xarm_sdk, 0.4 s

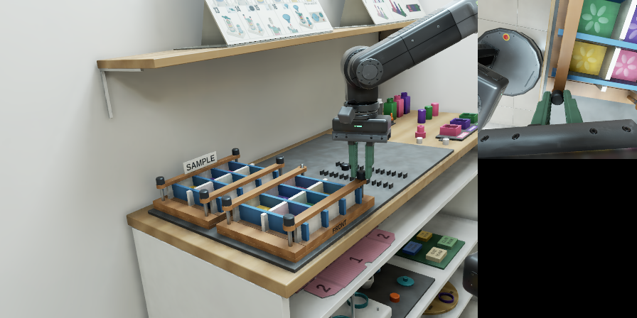R 303 283 91, 0 0 -100, 80 61 0, 19. Base. Camera -386 845 414, 88 -36 -30, -40 -91 -9
arm.set_servo_cartesian([302.8, 282.8, 90.8, 179.9, -0.1, 127.3])
arm.set_gripper_position(146)
base.move(0.0, 0.0, 0.0)

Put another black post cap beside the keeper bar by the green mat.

arm.set_servo_cartesian([302.8, 283.4, 89.6, 179.9, -0.1, 127.3])
arm.set_gripper_position(231)
